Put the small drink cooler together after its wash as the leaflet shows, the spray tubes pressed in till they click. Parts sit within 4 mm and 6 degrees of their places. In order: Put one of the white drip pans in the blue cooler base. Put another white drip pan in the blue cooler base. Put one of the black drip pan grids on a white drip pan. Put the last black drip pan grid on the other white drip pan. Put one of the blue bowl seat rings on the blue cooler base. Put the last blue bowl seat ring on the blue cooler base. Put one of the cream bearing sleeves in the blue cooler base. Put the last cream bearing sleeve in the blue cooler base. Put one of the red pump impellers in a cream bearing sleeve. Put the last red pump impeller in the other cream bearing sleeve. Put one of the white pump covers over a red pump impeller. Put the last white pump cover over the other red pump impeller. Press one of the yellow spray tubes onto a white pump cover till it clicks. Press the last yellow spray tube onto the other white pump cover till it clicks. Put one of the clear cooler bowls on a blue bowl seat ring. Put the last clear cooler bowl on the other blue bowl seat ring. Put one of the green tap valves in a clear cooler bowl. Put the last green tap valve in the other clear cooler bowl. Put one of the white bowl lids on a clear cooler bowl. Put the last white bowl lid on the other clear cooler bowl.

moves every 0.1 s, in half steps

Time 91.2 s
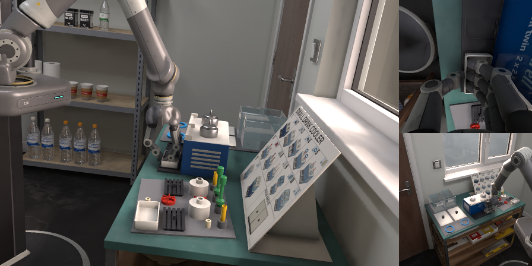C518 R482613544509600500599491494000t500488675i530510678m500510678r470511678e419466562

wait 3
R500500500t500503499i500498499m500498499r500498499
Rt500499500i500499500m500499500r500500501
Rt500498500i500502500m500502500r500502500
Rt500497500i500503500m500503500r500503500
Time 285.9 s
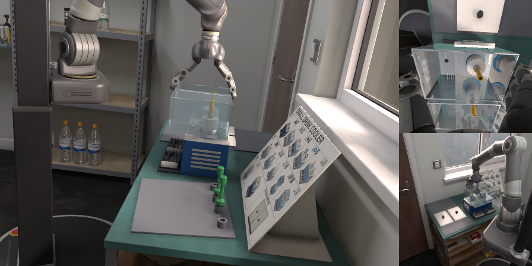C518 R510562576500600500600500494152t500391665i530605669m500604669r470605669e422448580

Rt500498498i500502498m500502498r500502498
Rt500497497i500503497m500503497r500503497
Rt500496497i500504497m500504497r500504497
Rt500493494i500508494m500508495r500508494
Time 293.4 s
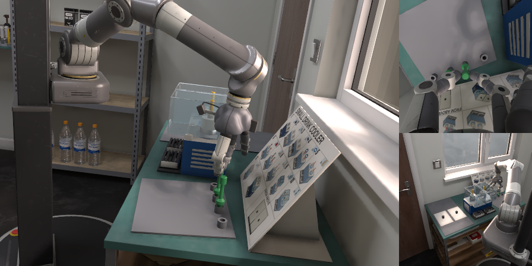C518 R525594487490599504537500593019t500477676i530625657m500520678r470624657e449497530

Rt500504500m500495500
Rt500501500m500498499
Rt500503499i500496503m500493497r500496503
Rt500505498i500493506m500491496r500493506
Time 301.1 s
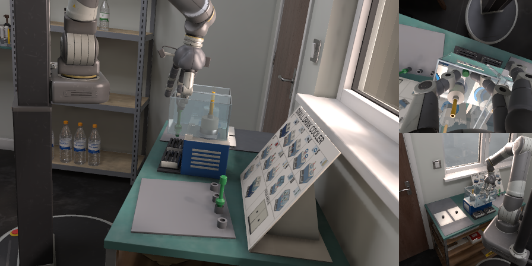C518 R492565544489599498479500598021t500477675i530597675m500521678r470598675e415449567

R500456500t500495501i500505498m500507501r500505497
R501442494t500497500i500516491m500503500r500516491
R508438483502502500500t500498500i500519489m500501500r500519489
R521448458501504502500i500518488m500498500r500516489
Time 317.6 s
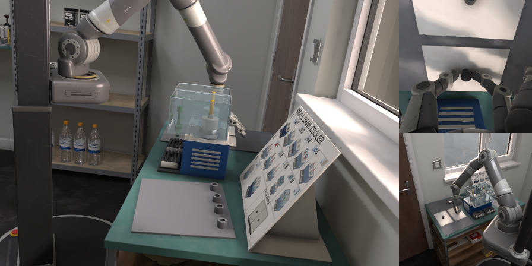C518 R526613618504600500600496495028t500472676i530624657m500524679r470625657e463471589

Rt500505500m500500499
Rt500505500
Rt500505500
Rt500505500
Rt500501499m500495498r500499501
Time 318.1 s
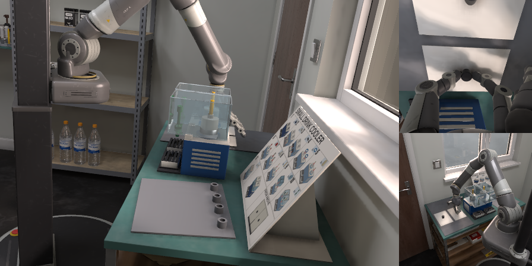C518 R526613618504600500600496495022t500479676i530624657m500525678r470625657e463471589

Rt500505498i500496504m500487496r500495504
Rt500509496i500493506m500481493r500493506
Rt500510496i500493506r500492506
Ri500492506m500482494r500492506
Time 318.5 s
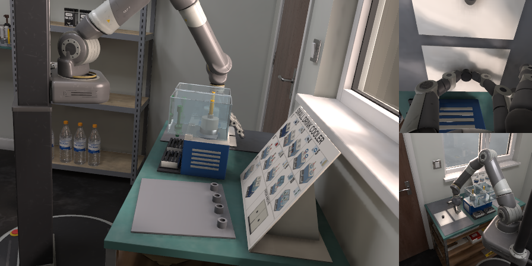C518 R526613618504600500600496495020t500479675i530619662m500522677r470618662e463471589

Ri500492506r500492506
Ri500492506r500492505
Ri500492505r500492505
Ri500492505r500492505
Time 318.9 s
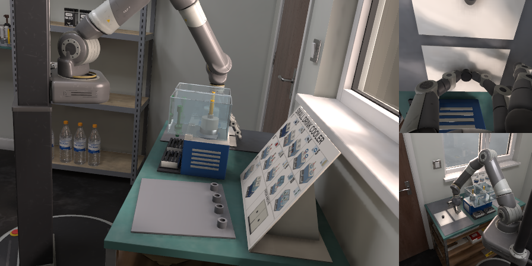C518 R526613618504600500600496495019t500479675i530608670m500522678r470607669e463471589

R500496500i500492505r500492505
R499468498i500492504r500492504
R499434496m500483494r500491504
R497400489
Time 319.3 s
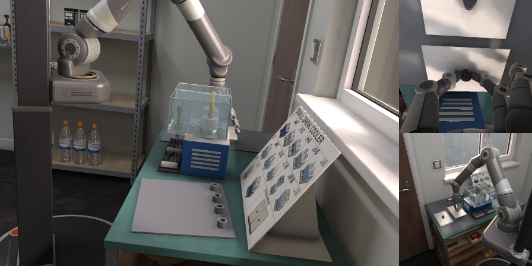C518 R526603618504600500600496495019t500479675i530599674m500522678r470597675e459467589

R494384482i500495502r500496502
R493376478
R494376476e428456491
R494376476500500500500e432460493
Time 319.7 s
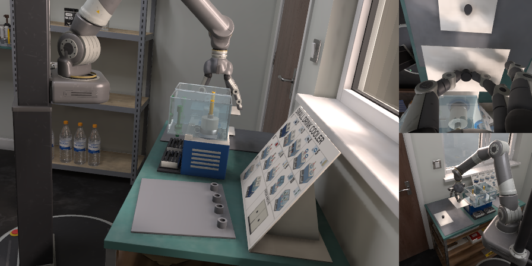C518 R524576613505600500600495495019t500479675i530595676m500522678r470594676e443456587

R494376476
R494376476
R493384471
R488412456
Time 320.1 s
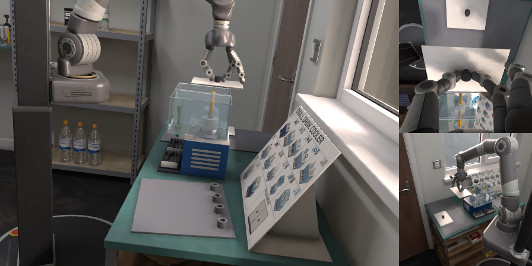C518 R522550607505600500600495495019t500479675i530595676m500522678r470594676e428448589

R481442436502502500500
R473470409
R466488389500500498500
R462498379
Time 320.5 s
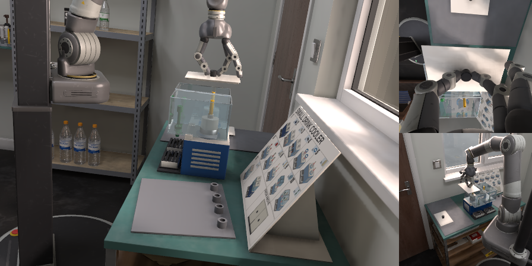C518 R516544585507600501600493494019t500479675i530595676m500522678r470594676e418445589

R462498377
R462498377500502500500
R462498379500502498500
R461500381500500498500
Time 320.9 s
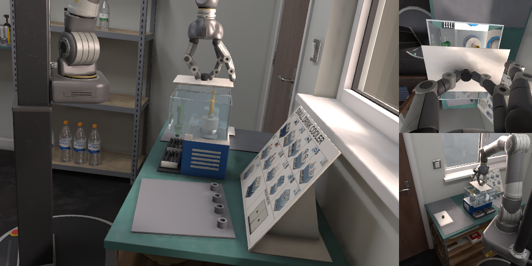C518 R507544558508600502599492494019t500479675i530595676m500522678r470594676e413444587

R464502388
R473510415500500500500
R482518446
R492514473
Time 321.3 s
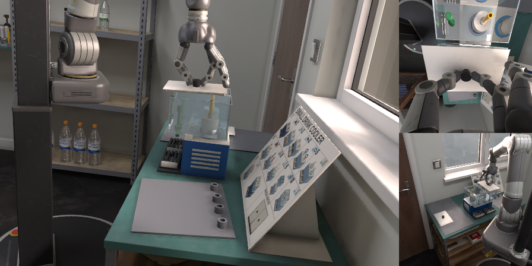C518 R502546542508600503599492494019t500479675i530595676m500522678r470594676e413445582

R497506489
R499500498498502500500
hold
hold
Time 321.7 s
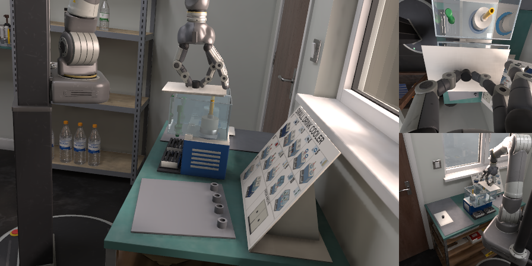C518 R502547541508600502599492493019t500479675i530595676m500522678r470594676e413445582

hold
hold
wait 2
R509502504
R520504509
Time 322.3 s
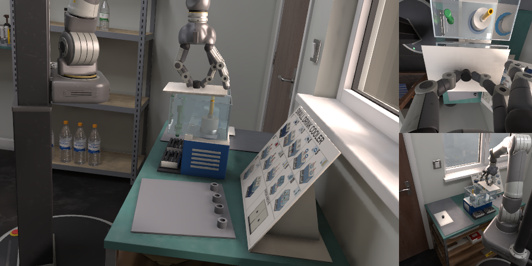C518 R503547542508600502599492493019t500479675i530595676m500522678r470594676e414445582

R526504511
R527504509e513508482
R519506507
R508510502
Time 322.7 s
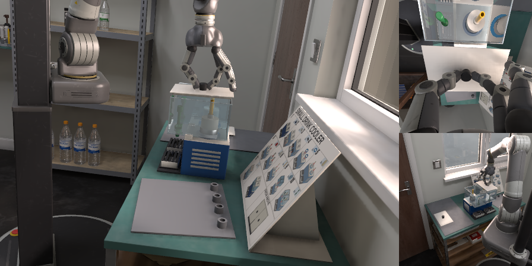C518 R508549543508600502599492493019t500479675i530595676m500522678r470594676e417447579

R503508503
R500506500
R499504496
R499504494
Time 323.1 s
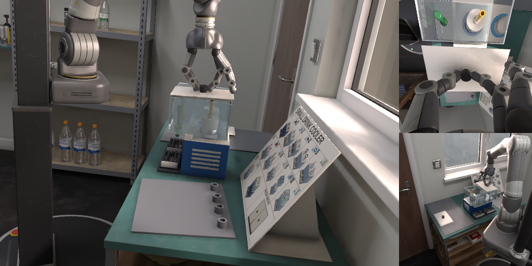C518 R508550543508600502599492493019t500479675i530595676m500522678r470594676e417447578

hold
R498502500
R496502501
R494500501
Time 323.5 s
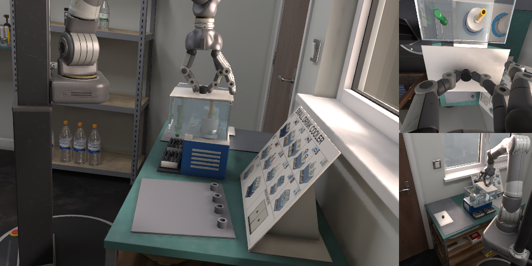C518 R508551543508600502599492493019t500479675i530595676m500522678r470594676e417447578

hold
R498500500
R500504500500500502500
R501508502499500504500
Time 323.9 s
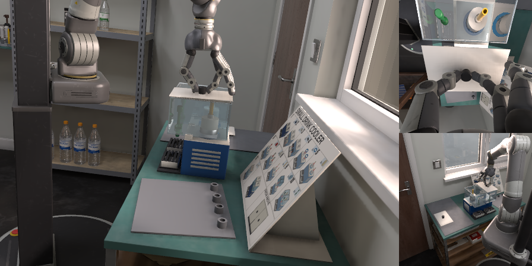C518 R507552543508600502599493493019t500479675i530595676m500522678r470594676e417447578

R503506503499500506500
R503504503497500505500
R502504500
R501504502500500502500
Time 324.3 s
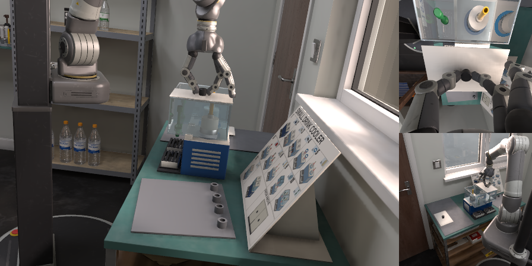C518 R508553543504600500600496493019t500479675i530595676m500522678r470594676e419448577

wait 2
R500500500
hold
Rt500507498m500487496
Rt500502499m500495499
Rt500499500m500501500
R500500500t500498500m500502500
Rt500497500m500503500
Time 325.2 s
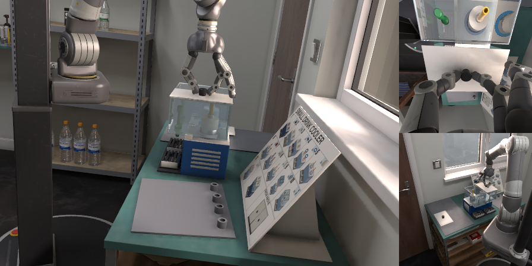C518 R508553543504600500600496493023t500478675i530595676m500524678r470594676e420448577

Rt500496500m500504500
Rt500492500i500514493m500504500r500514493
Rt500491501i500520489r500517491
Rt500492501i500522486r500517490
